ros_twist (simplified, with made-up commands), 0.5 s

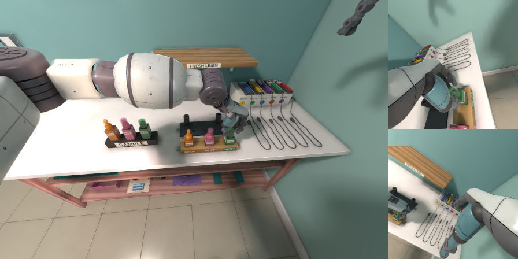R 555 -464 464, 0 0 -100, 100 0 0, 119, tips 21 -14 152, 30 130 154, 6 130 155. L 609 -210 108, 0 0 -100, -38 93 0, 36, tips 21 -30 154, 34 -86 155, 9 -86 154. Base. Head -5 45. Camera 227 -8 517, 70 -7 -71, -10 -100 0

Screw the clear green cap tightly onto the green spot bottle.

right_twist: {linear: {x: 0.000, y: 0.000, z: 0.000}, angular: {x: 0.00, y: 0.00, z: 0.00}}
right_gripper: {position: 0.119}
right_thumb: {thumb_x: 0.000, thumb_y: 0.000, thumb_z: 0.000}
right_index: {index_x: 0.000, index_y: 0.000, index_z: 0.000}
right_middle: {middle_x: 0.000, middle_y: 0.000, middle_z: 0.000}
left_twist: {linear: {x: -0.001, y: -0.001, z: 0.000}, angular: {x: 0.01, y: 0.01, z: 1.64}}
left_gripper: {position: 0.036}
left_thumb: {thumb_x: 0.000, thumb_y: 0.000, thumb_z: 0.000}
left_index: {index_x: 0.000, index_y: 0.000, index_z: 0.000}
left_middle: {middle_x: 0.000, middle_y: 0.000, middle_z: 0.000}
cmd_vel: {linear: {x: 0.000, y: 0.000}, angular: {z: 0.000}}
head: {pan: 0.00, tilt: 0.00}
